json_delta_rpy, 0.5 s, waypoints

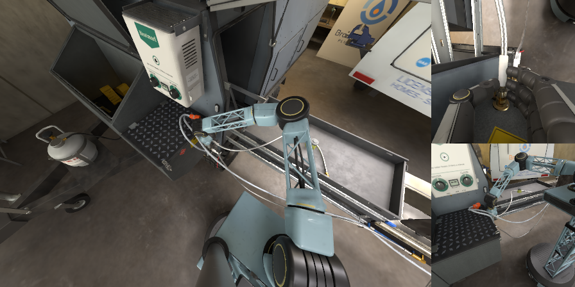R 426 608 947, 35 -2 -94, -94 0 -35, 9, tips 0 -18 174, 30 13 177, 0 14 178, -30 18 179. Base. Camera -7 242 1855, 41 31 -86, 61 -80 0

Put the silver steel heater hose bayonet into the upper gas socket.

{"arm": {"position": {"x": 2.1, "y": 6.8, "z": -0.3}, "rotation": {"roll": -1.9, "pitch": 2.1, "yaw": -1.0}, "grip": 0.09, "thumb": {"thumb_x": 0.0, "thumb_y": -2.4, "thumb_z": 0.1}, "index": {"index_x": 0.0, "index_y": 1.9, "index_z": 0.0}, "middle": {"middle_x": 0.0, "middle_y": 2.3, "middle_z": 0.3}, "ring": {"ring_x": 0.0, "ring_y": 2.3, "ring_z": 0.2}}, "base": {"forward": -0.1, "left": 0.0, "turn_left": 0.0}}
